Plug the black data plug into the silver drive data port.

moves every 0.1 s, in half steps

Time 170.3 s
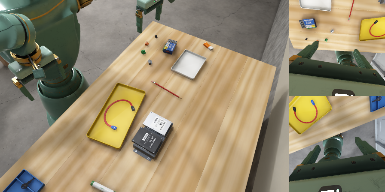C555 R426630346500600500436500423110e360592324 L510625429501600500436500423110e497593498

R498498501 L498498501500500500488
L496500485500504500500
L491504463499508498482
L486508437498514497500
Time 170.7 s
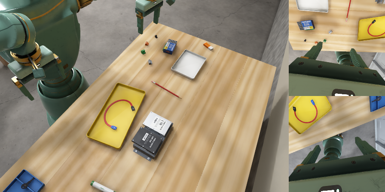C555 R426630346500600500436500423110e360591324 L509626424501600499433500426087e497592495

L481510418496518498488
L478510408496520498500
L477512403496522498488
L477512401495522497500
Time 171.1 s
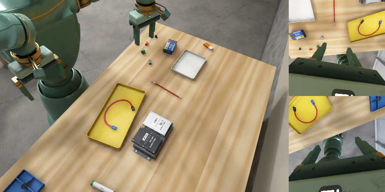C555 R426630346500600500436500423110e360591324 L504629405502600497423500436063e497593479

L478512402495522497489
L477512403495522497500
L477512403495522497488
L477512403495522497500
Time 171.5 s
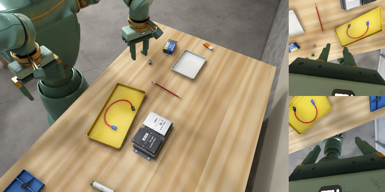C555 R426630346500600500436500423110e360591324 L500631385503600494414500449041e494595460

L477512403495522497489
L479512409495520497500
L483510424495516497500
L486506444496512498500
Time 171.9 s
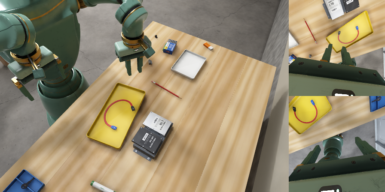C555 R426630346500600500436500423110e360591324 L496634367503600491408499461030e486599443

L491502463498508497500
L495500481498504497500
L498500491
hold
